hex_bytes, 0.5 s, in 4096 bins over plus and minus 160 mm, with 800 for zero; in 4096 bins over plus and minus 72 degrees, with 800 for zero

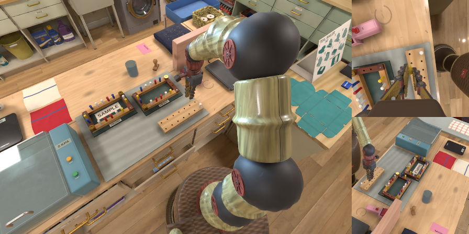R 80 710 556, 0 100 0, 46 0 -89, 11. Camera 842, 0 86 51, 100 0 0

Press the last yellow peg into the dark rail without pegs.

77E32C768800800800FF0
